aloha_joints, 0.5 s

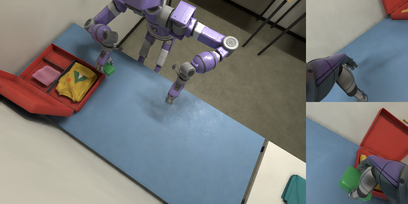R joints 79 36 -47 129 33 -111 72, 484 -114 934, 1 7 -100, 98 -21 0, 60, tips 16 8 125, 21 84 125, 4 84 126, -12 84 122. L joints 107 96 -82 130 64 -56 42, 430 351 928, -1 0 -100, -100 1 1, 84, tips 15 3 124, 21 -97 126, 4 -96 125, -13 -97 122. Torso joints 383. Base. Camera 859 374 1899, -32 -10 -94, -49 87 8
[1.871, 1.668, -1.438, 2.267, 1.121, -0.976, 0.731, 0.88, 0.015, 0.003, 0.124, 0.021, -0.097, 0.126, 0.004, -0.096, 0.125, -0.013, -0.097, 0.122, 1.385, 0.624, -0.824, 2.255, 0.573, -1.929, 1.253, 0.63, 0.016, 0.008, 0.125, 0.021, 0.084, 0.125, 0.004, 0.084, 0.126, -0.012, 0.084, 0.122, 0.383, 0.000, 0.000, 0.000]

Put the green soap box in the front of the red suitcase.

[1.871, 1.669, -1.437, 2.269, 1.121, -0.977, 0.732, 0.88, 0.015, 0.003, 0.124, 0.021, -0.097, 0.125, 0.004, -0.097, 0.125, -0.013, -0.097, 0.122, 1.386, 0.624, -0.823, 2.257, 0.574, -1.931, 1.253, 0.48, 0.016, 0.029, 0.123, 0.021, 0.071, 0.124, 0.004, 0.078, 0.125, -0.012, 0.082, 0.122, 0.383, 0.009, 0.003, 0.003]
